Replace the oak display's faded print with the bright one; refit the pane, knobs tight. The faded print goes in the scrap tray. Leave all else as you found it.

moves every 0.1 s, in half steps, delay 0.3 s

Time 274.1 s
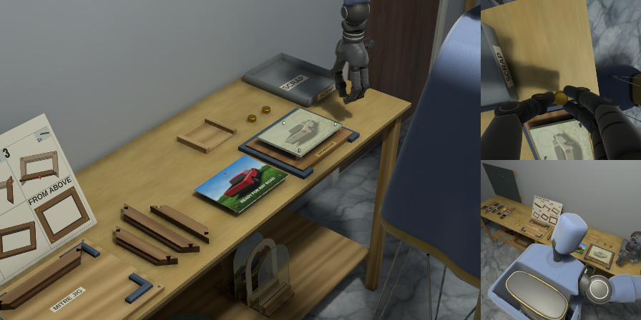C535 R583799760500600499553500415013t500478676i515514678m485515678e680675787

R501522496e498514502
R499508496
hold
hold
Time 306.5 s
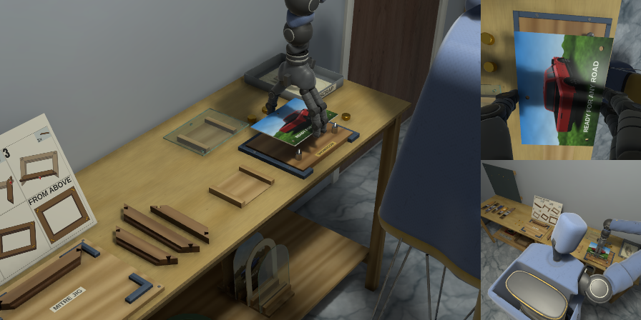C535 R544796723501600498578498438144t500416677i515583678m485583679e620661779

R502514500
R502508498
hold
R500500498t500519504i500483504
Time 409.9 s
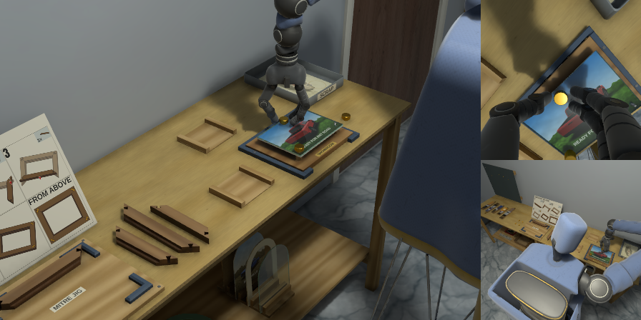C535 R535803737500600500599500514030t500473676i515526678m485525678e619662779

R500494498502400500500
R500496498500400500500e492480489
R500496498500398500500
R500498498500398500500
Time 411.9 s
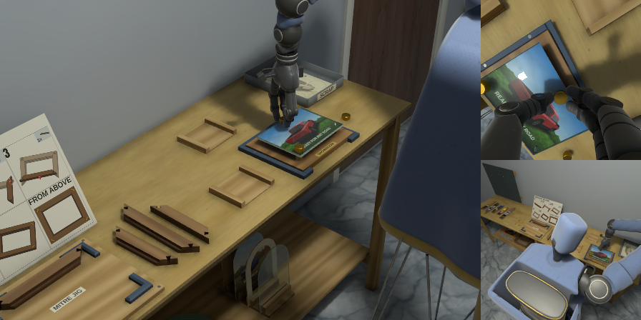C535 R535803737500600500468500595020t500477677i515518678m485520679e616653775

R501498496500502500500t500516494i500490495m500490495e495492495
R501496496500510500500t500520492i500486493m500486493
R500496498500542500500i500486494
R500496498500578500500t500518493i500485494m500486494
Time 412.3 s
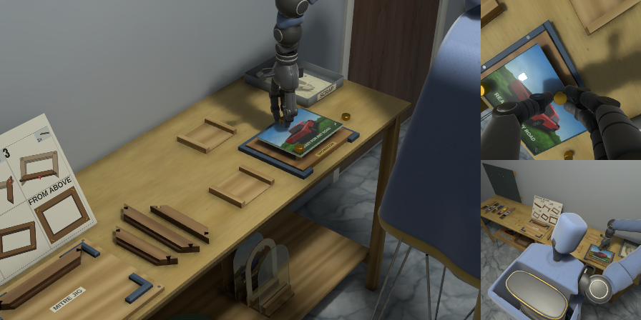C535 R535803737500600499470500595017t500476676i515515678m485515679e616653775

R502496498500598500500e511526514
R500496498500602500500m500487495
R500496498500602500500
R499496496502602502500e510526512
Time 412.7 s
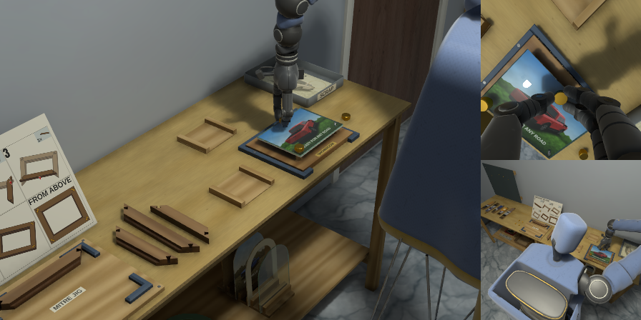C535 R535803737500600499490501599013t500478676i515514677m485514677e617655775

R502496498502602502500
R500496498500600500500e508522509
R500496498500600500500
R500496498500602500500
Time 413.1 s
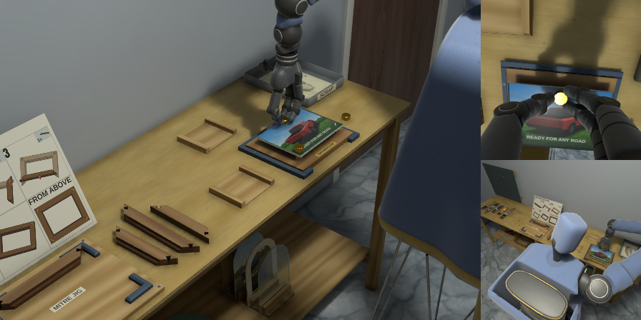C535 R535803737500600499559501580013t500478676i515514677m485514677e619660778

R500496498500602500500e506524509
R502496498500602500500
R502496498500602500500e505520507
R502496498500602500500
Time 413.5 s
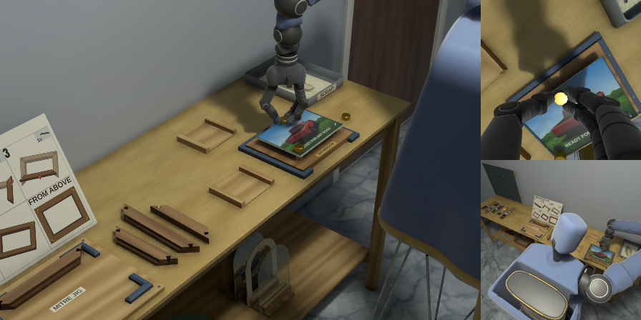C535 R535803737500600500599500511013t500478676i515514677m485514677e620664780

R502496498502600500500
R502496498502600500500e505522507
R502496498500602502500
R502496498500602502500e509520506
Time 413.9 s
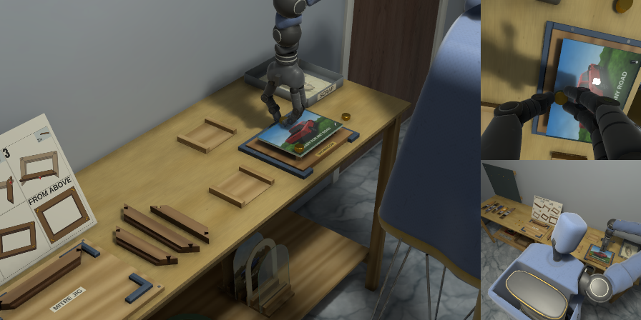C535 R535803737500600500586500449013t500478676i515514678m485514678e621668781

R502496498500602500500
R501496496500602500500
R502496498500602500500e505522505
R502496498500602500500
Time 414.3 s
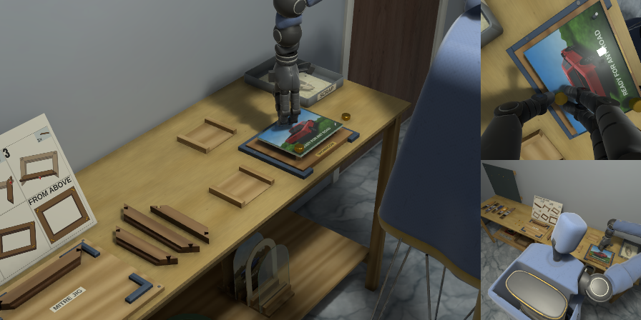C535 R535803737500600500520500402013t500478676i515514677m485514678e623673783

R501496496500600500500e500518502
R501496496500600500500
R501496496500602500500
R501496496500602500500e507518505
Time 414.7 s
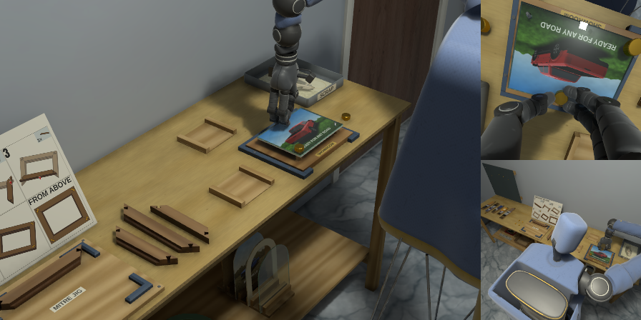C535 R535803737500600500449500414013t500479676i515514678m485514678e624677784

R501496496500602500500
R501496496500602500500
R501496496500602500500e505520503
R500496498500602500500
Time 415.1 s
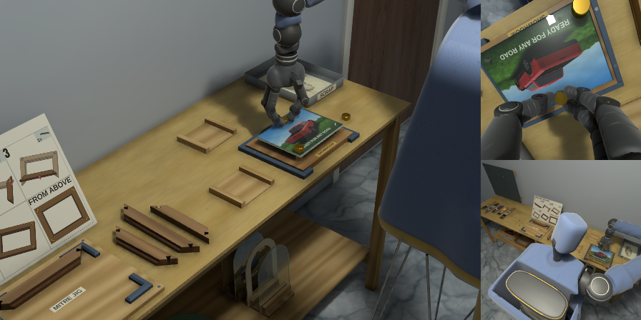C535 R535803737500600499404500470013t500479676i515514678m485514678e625681785

R500496500500590500500i500490496m500483493
R502496502500554500500
hold
R502496502i500493496m500481492
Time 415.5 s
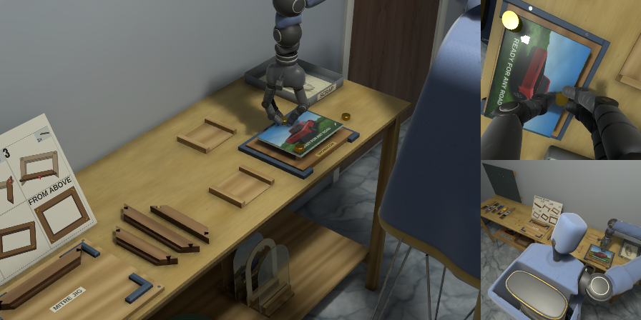C535 R535803736500600499409500542012t500479676i515511677m485517678e626684785

hold
Rt500511496i500496498m500487496e502490500
Rt500503499i500499500m500497499
R502496502502498500500t500499500i500501500m500501500e500480498
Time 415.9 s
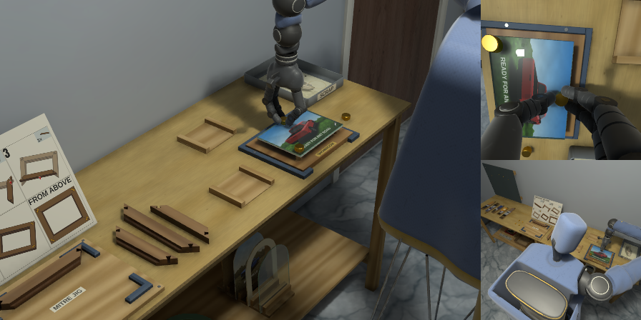C535 R535803736500600499421500562012t500479676i515510677m485518678e626686786

Rt500498500i500502500m500502500e497474496
R502490502500494500500t500497500i500504500m500503500
R502468502500486498500t500495500i500508500m500506500e504472497
R509448505504470501500t500487500i500521500m500512499e514462498
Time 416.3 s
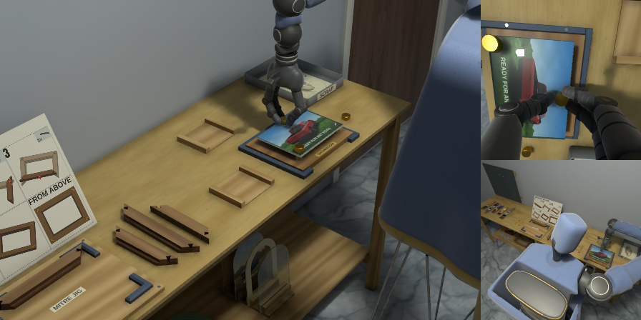C535 R535803736499600499421500561014t500478676i515510677m485519679e626684785

R524442508514438510500t500490500i500520500m500510499e539456501
R543452515525412516500t500495500i500513500e570460508
R559464522536402518500i500504500
R568474527541402515500
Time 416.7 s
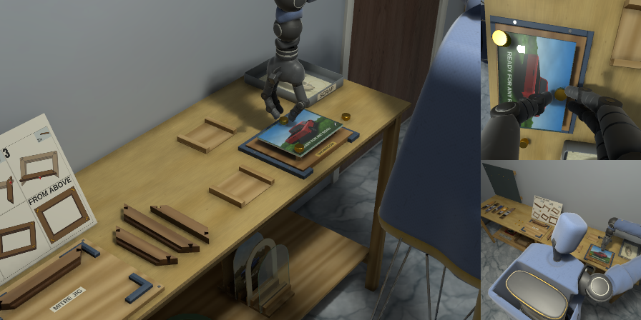C535 R535799737500600499417500556023t500474676i515516677m485523679e626677784

R568482529542406507500e602502514
R564486529540410499500e599506511
R560490528537412489500e590510506
R560494528533416480500e582512504
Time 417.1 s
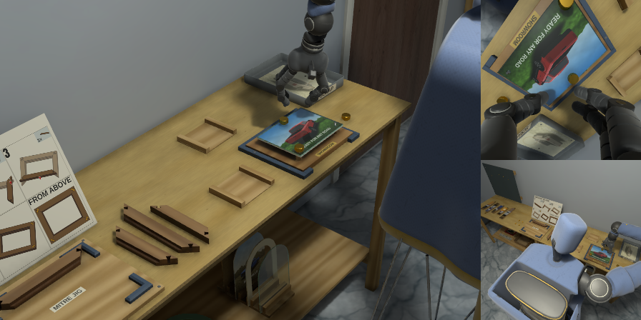C535 R547790742481597517402484486043t500466676i515532677m485532678e644671786

R556498527526420475500e580514502
R553502525517426471500e575514501
R549504526511430468500e563514499
R545506527505430469500e562512497
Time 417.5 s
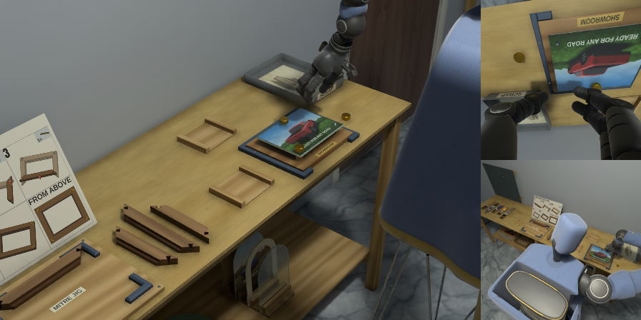C535 R559788749472592527431500428043t500466676i515532677m485532678e663672788

R545508525498430468500e554512496
R547512524492430467500e542512497
R545522525486430468500e532512498
R543530525483430471500e516512499
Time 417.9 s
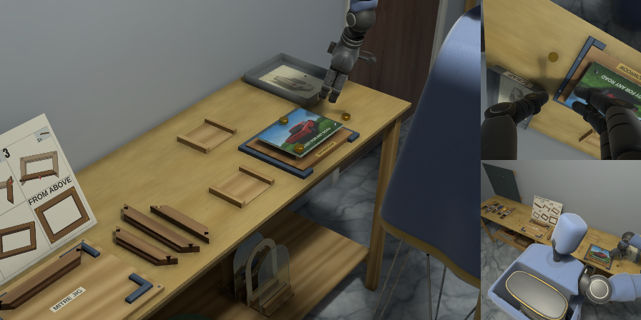C535 R570789754479595521479517404043t500466676i515532677m485532678e676674787

R536540520483442475500
R520550511491466485500
R509552503497486494500e489536506
R502538498e495534505
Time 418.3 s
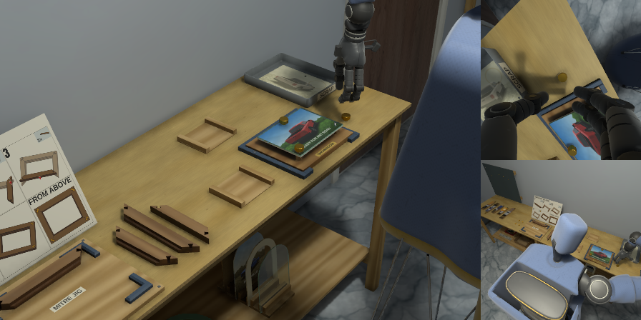C535 R580794760494600505532507406043t500466676i515532677m485532678e683675787

R500522498
R500510498
R500504498
R499502496
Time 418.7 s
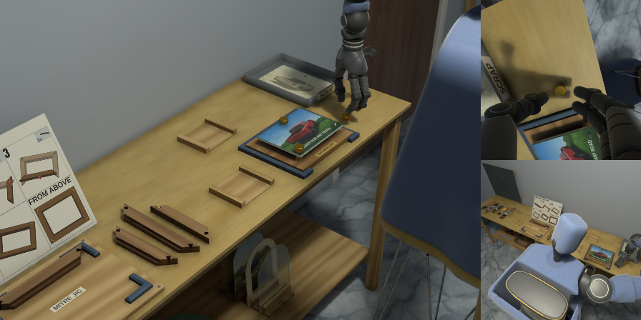C535 R583805761500600499547499412043t500466676i515532677m485532678e680681788

hold
R502498498
hold
hold
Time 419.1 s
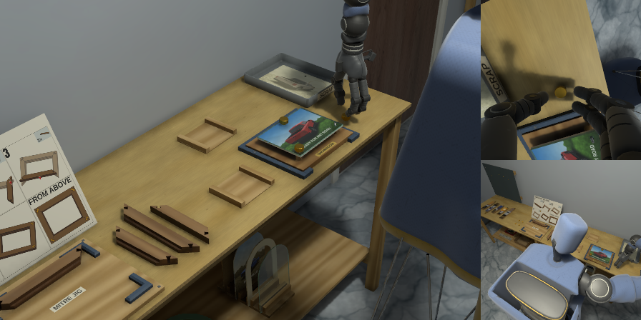C535 R583807761500600500547500412043t500466676i515532677m485532678e680682788

hold
R498514500
R496532503
R498536502
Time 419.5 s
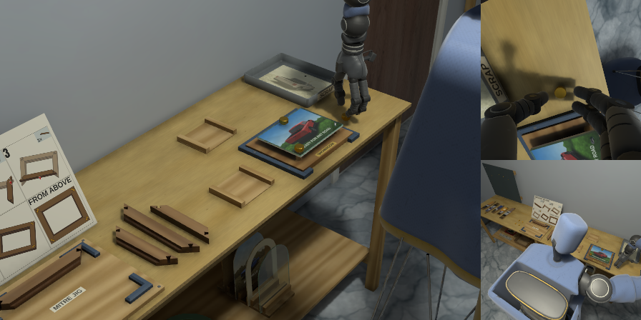C535 R583807761500600500547500412043t500466676i515532677m485532678e680682788

R500528500
hold
R501502496
hold
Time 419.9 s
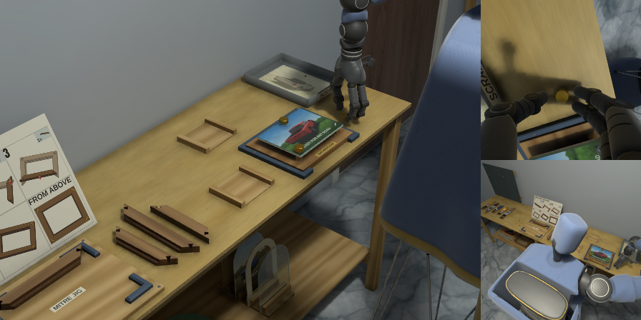C535 R583812762500600500547500412043t500466676i515532677m485532678e678685789

Rt500506499i500497500m500496500
Rt500511498i500493499m500493499
Rt500514496i500490498m500489498
Rt500512497i500490498m500489498
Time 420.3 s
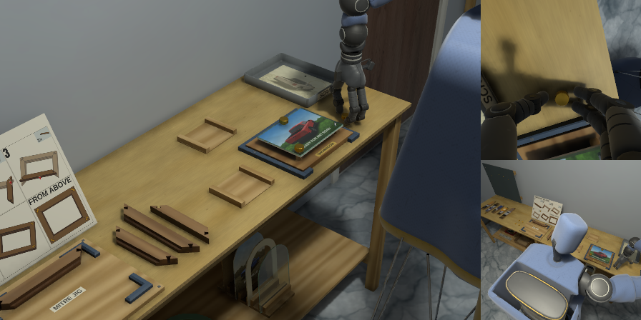C535 R583814762500600500547500412043t500466676i515532677m485531678e678686789

Rt500509497i500491498m500491498
R500496498t500507499i500493499m500493499
Rt500504500
R500492498t500505500i500496500m500494499
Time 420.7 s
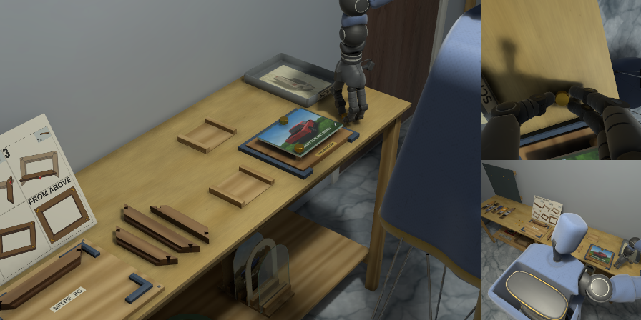C535 R583815762500600500547500412023t500478673i515525676m485524676e678686789

R500470498500498500500t500506499i500495500m500493499
R499444496500492500500t500508497e509474494
R499416494500470500500t500509497i500494499m500492498
R498404488500446498500t500510497i500493498m500490497
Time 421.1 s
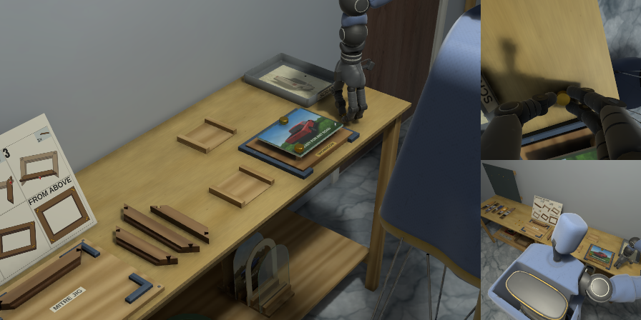C535 R583814762500600500547500412016t500482674i515519676m485520676e678686789

R496424478500422498500i500492498
R492456469502404498500m500489497e487474498
R491482463500394500500t500510496i500492497e479480498
R491490461500392500500t500511496i500492497e482486499
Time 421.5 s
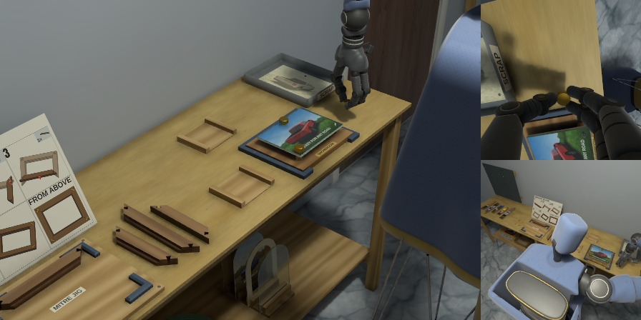C535 R583802762499600500559500420014t500483674i515519677m485520677e681679787

R493494459500392500500e480492500
R491496459500394500500e478492500
R491498459500394500500e478494500
R491498461500394500500e478496500
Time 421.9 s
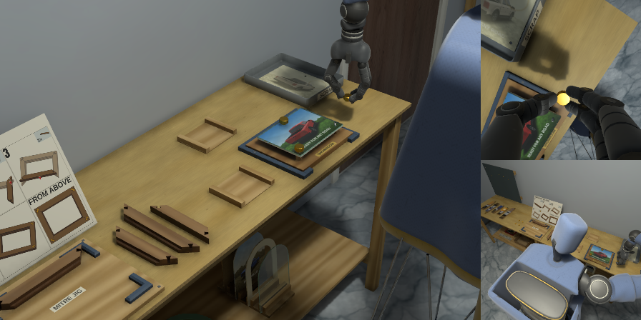C535 R581794756500600500597500476014t500482675i515518677m485519678e678674787

R493496461500394498500e478494502
R493498459500394498500e476496502
R491500459498396500500e478496500
R491502461498400500500e475496498
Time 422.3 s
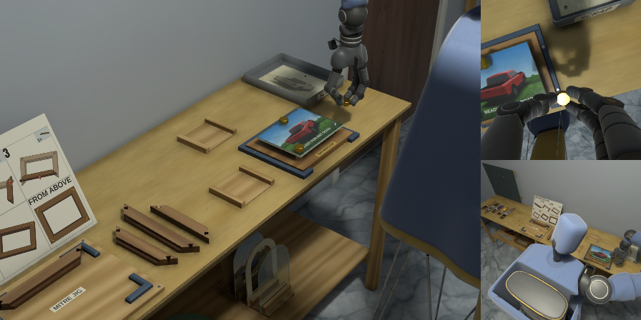C535 R579794747500600500580500559014t500482675i515518677m485519678e671671787

R494506468500414500500e482500501
R496514476500434500500e482506501
R497518484500460500500
R498516490500480500500
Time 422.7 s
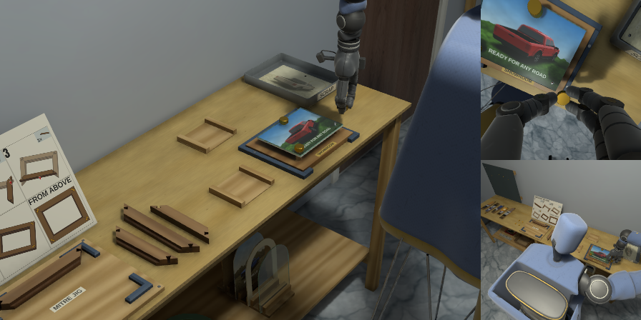C535 R577794739500600500518500598014t500482675i515518677m485519678e665669787

R499510494
R499506496500498500500
R500502498
R502500498
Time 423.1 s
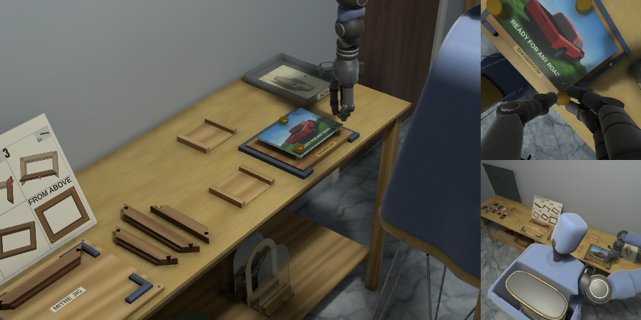C535 R577798736500600500484500599014t500482675i515518677m485519678e660670787

hold
hold
R500498498
hold
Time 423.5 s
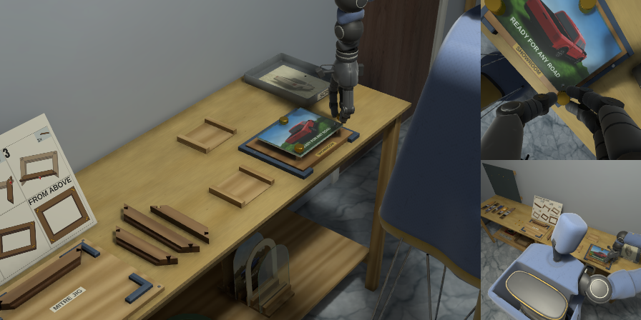C535 R576799735500600500483500598014t500482675i515518677m485519678e660671788

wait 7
R493498495500490500500
R489498494500482500500
R485500495500476500500
R483500495500474500500
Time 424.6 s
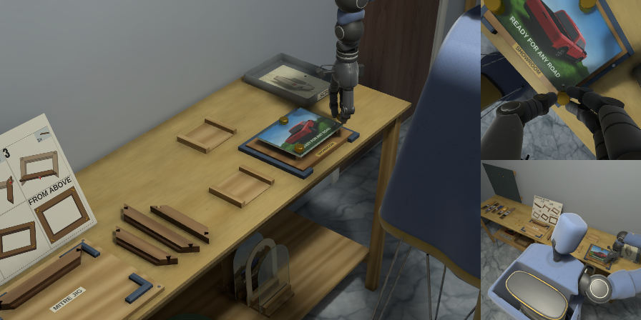C535 R576800736500600500482500598014t500483675i515518677m485519678e660671788

R487502494500480500500
R493504495500490500500
R499508496500496502500
R500508498
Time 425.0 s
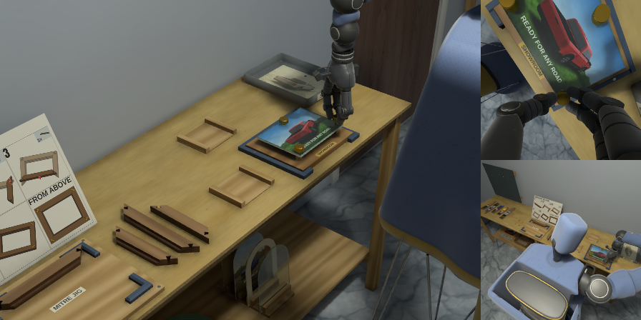C535 R573800735500600500465501594014t500483675i515518677m485519678e656671788

R502504498
hold
hold
R500502498500540500500e498504498
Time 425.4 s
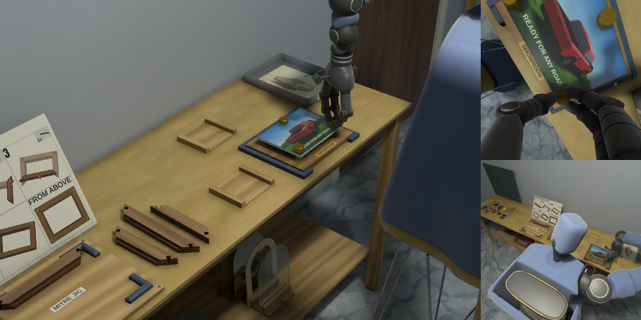C535 R573802735500600500463500593014t500482675i515518677m485519678e656672788

R498502498500580500500
R498500498500598500500
R498500498500600500500e502512502
R498502498500600500500
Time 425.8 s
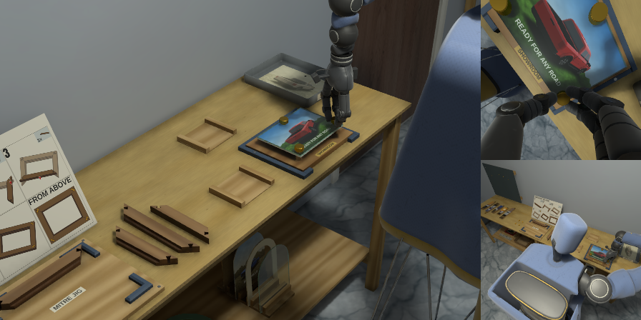C535 R572802735500600500480500598014t500482675i515518677m485519678e655672788

R498500500500600500500e504510501
R498500500500600500500
R498500500500600500500t500512495i500494498m500489496e507510503
R500500502500600500500
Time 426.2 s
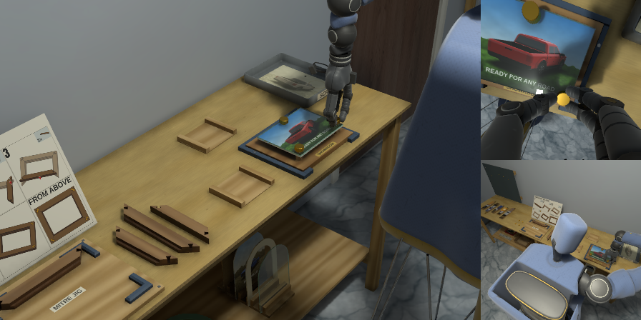C535 R572802735500600500549500587014t500482675i515518677m485519678e655674788

R500502502500600500500e509512503
R500502500500600500500
R502500502500598500500e511512502
R502500502500600502500
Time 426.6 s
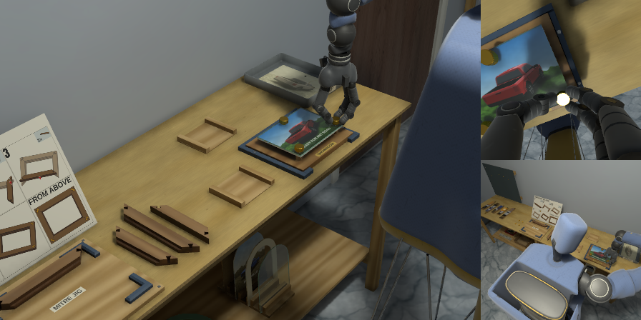C535 R571802736500600500594500534014t500482675i515518677m485519678e655675788

R504500499502600500500e509508503
R504500499500600500500
R504500499500600500500
R504500499500600500500e511510502
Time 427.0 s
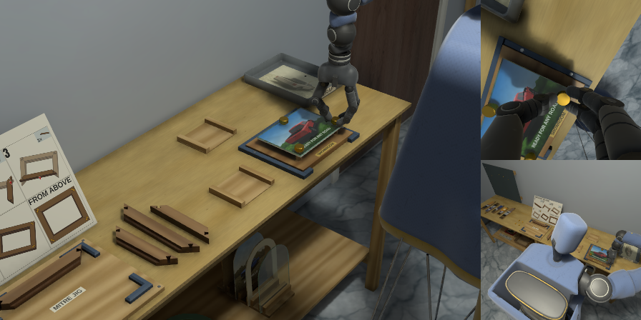C535 R571802736499600500593500464013t500483675i515518677m485519678e657677789

R506500499500600500500
R506500497500600500500
R506502497500600500500e504510499
R505500495500598500500
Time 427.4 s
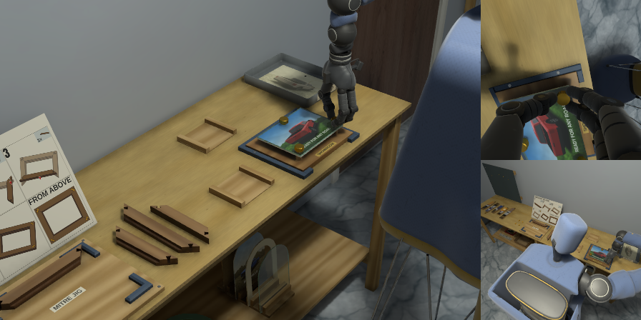C535 R572802737500600500547500412013t500483675i515518677m485519678e658678789

R503500495500598500500
R503502495500600500500e502512500
R503500495500600500500
R503500493500600500500
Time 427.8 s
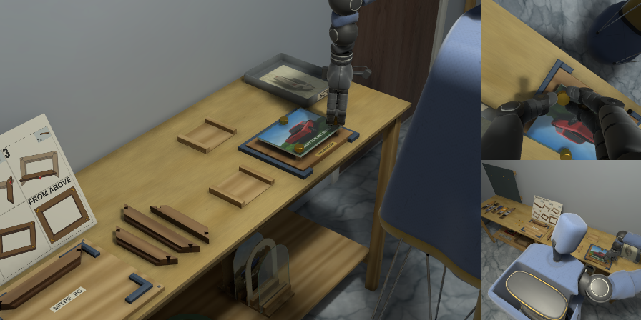C535 R573802737499600500478500402014t500482675i515518677m485519677e659679789

R503500493500600500500e504510501
R503500493500600500500
R501500494500600500500e500508500
R501500494500600500500
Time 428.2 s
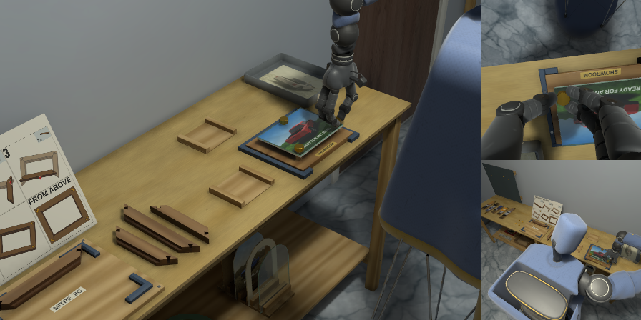C535 R573802736500600500420500441013t500483675i515518677m485519677e660681789

R499500494500600500500e500508500
R499500494500598500500
R499500494500598500500e504508501
R499500494500578500500
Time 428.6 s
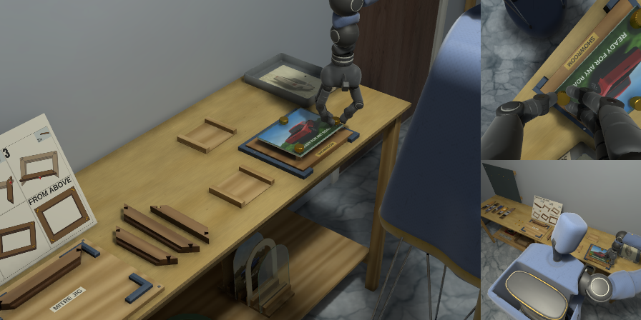C535 R573802736500600500400500499013t500483675i515518677m485519677e659682790

R499500496500540500500
R500500498500512500500
hold
hold
